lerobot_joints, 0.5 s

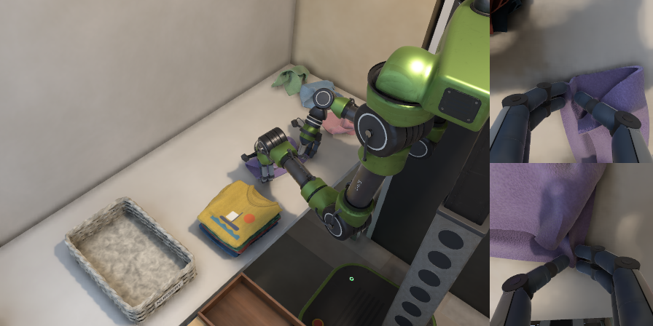R joints -5 -2 100 39 -91 100, 450 -120 837, 0 -1 -100, -3 -100 1, 6, tips 0 -11 141, 12 13 144, -12 13 144. L joints -18 2 95 12 -59 161, 512 61 837, -1 0 -100, 83 -56 -1, 9, tips 0 12 142, 12 -14 144, -12 -15 144. Torso joints 687. Base. Camera -140 978 2050, 44 -54 -72, -77 -64 1
{"right_j1.pos": -5.0, "right_j2.pos": -2.0, "right_j3.pos": 99.6, "right_j4.pos": 39.3, "right_j5.pos": -91.5, "right_j6.pos": 100.1, "right_grip.pos": 5, "right_thumb_x.pos": 0.0, "right_thumb_y.pos": -10.6, "right_thumb_z.pos": 140.9, "right_index_x.pos": 11.5, "right_index_y.pos": 13.0, "right_index_z.pos": 143.7, "right_middle_x.pos": -11.5, "right_middle_y.pos": 12.6, "right_middle_z.pos": 143.6, "left_j1.pos": -17.8, "left_j2.pos": 1.7, "left_j3.pos": 95.4, "left_j4.pos": 12.1, "left_j5.pos": -59.2, "left_j6.pos": 161.3, "left_grip.pos": 8, "left_thumb_x.pos": 0.0, "left_thumb_y.pos": 12.2, "left_thumb_z.pos": 141.9, "left_index_x.pos": 11.5, "left_index_y.pos": -14.2, "left_index_z.pos": 144.2, "left_middle_x.pos": -11.5, "left_middle_y.pos": -14.5, "left_middle_z.pos": 144.1, "t1.pos": 686.7, "forward.pos": 0.0, "left.pos": 0.0, "turn_left.pos": 0.0}

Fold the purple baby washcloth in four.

{"right_j1.pos": -5.1, "right_j2.pos": -2.0, "right_j3.pos": 99.5, "right_j4.pos": 39.3, "right_j5.pos": -91.4, "right_j6.pos": 100.2, "right_grip.pos": 15, "right_thumb_x.pos": 0.0, "right_thumb_y.pos": -19.2, "right_thumb_z.pos": 145.4, "right_index_x.pos": 11.5, "right_index_y.pos": 17.2, "right_index_z.pos": 146.3, "right_middle_x.pos": -11.5, "right_middle_y.pos": 17.5, "right_middle_z.pos": 146.4, "left_j1.pos": -17.9, "left_j2.pos": 1.9, "left_j3.pos": 95.1, "left_j4.pos": 12.1, "left_j5.pos": -59.0, "left_j6.pos": 161.4, "left_grip.pos": 18, "left_thumb_x.pos": 0.0, "left_thumb_y.pos": 21.5, "left_thumb_z.pos": 146.1, "left_index_x.pos": 11.5, "left_index_y.pos": -19.8, "left_index_z.pos": 147.6, "left_middle_x.pos": -11.5, "left_middle_y.pos": -18.3, "left_middle_z.pos": 147.1, "t1.pos": 686.6, "forward.pos": 0.0, "left.pos": -0.1, "turn_left.pos": 0.0}
